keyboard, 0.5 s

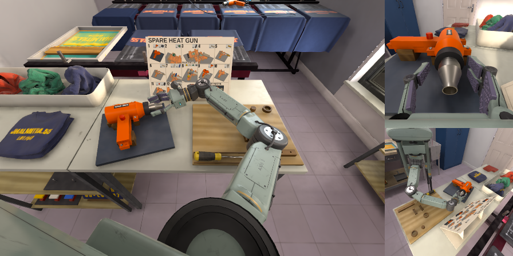R -179 466 517, -94 22 -27, -28 -1 96, 76. Base. Head 20 50. Camera 532, 0 77 64, 100 0 0

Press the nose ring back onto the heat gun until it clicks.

> a13 r1 s4
